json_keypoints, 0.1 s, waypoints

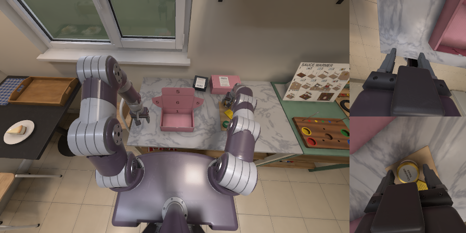R 627 -414 40, 21 -8 -97, -36 -93 0, 79. L 384 216 156, -1 0 -100, 1 -100 0, 60. Base. Camera 11 1 860, 50 2 -86, 3 -100 0
{"right": {"points": [601.1, -404.5, 156.7, 644.6, -368.1, 39.9, 608.5, -460.4, 39.8]}, "left": {"points": [384.8, 215.5, 276.0, 384.2, 175.4, 155.9, 383.2, 255.8, 156.0]}, "base": [0.0, 0.0, 0.000]}

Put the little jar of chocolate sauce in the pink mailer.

{"right": {"points": [601.3, -404.2, 152.0, 644.9, -368.5, 35.0, 608.8, -460.9, 35.4]}, "left": {"points": [384.5, 215.4, 276.6, 383.3, 175.3, 156.5, 382.3, 255.7, 156.6]}, "base": [0.4, 0.2, 0.000]}
